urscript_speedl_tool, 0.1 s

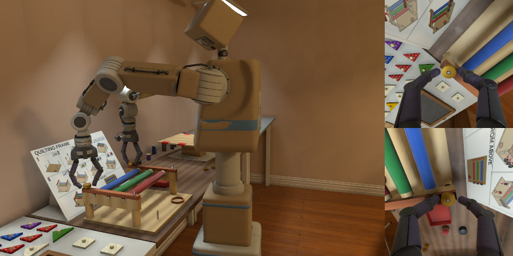R -289 401 1383, 0 100 0, -82 0 57, 37, tips 0 -27 146, 0 26 146. L -401 400 1104, 0 100 0, 92 0 40, 34, tips 0 25 146, 0 -25 146. Base. Camera 548, -1 18 98, 100 3 0

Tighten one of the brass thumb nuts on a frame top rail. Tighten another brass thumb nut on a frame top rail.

speedl(in_tool([0.004, -0.002, -0.023, 0.01, 0.08, -1.23]), a=5) # right
rq_move(179) # right
set_thumb([0.000, 0.000, 0.000]) # right
set_index([0.000, 0.000, 0.000]) # right
speedl(in_tool([-0.006, -0.006, -0.022, -0.01, 0.00, -1.14]), a=5) # left
rq_move(182) # left
set_thumb([0.000, 0.000, 0.000]) # left
set_index([0.000, 0.000, 0.000]) # left
set_base([0.000, 0.000, 0.00])
